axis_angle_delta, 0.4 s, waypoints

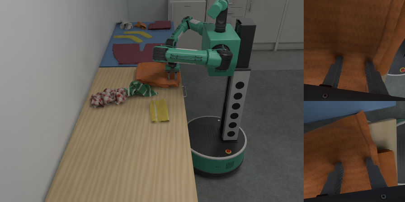R 384 -303 820, 1 0 -100, -100 1 -1, 40. L 377 -68 818, 1 -1 -100, -100 1 -1, 40. Base. Camera 474 1817 1896, 3 -82 -57, -100 -2 -3

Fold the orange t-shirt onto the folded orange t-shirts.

right position: 0.1 0.0 -0.2; rotation: -0.83 0.48 -0.29 0.1
left position: 0.0 0.0 -0.2; rotation: 0.18 0.97 0.14 0.1
base: 0.0 0.0 0.0
